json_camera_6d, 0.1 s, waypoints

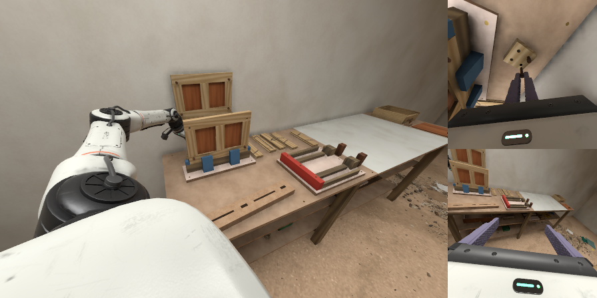R 439 216 -103, 18 -18 97, 98 -8 -20, 128. L -174 -16 889, 29 53 80, -79 -33 51, 11. Base. Head 57 33. Camera 544, 0 -84 -55
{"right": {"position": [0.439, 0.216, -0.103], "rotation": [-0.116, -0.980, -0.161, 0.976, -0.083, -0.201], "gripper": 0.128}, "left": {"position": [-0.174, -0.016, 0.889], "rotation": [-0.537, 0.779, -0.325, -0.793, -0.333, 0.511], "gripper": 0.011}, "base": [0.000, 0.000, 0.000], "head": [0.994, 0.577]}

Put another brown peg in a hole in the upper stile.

{"right": {"position": [0.439, 0.215, -0.103], "rotation": [-0.116, -0.980, -0.161, 0.976, -0.083, -0.201], "gripper": 0.128}, "left": {"position": [-0.173, -0.029, 0.881], "rotation": [-0.541, 0.771, -0.335, -0.792, -0.334, 0.511], "gripper": 0.000}, "base": [0.000, 0.000, 0.000], "head": [0.994, 0.577]}
